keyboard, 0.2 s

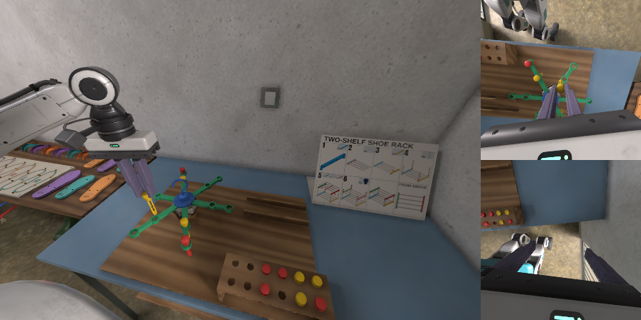R 393 232 -16, 0 100 0, 90 0 -44, 128. L -253 306 310, 1 100 -1, -100 1 -1, 20. Base. Camera 552, 0 55 84, 100 0 0

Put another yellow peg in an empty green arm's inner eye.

L> a9 f13 w5 q2 x20
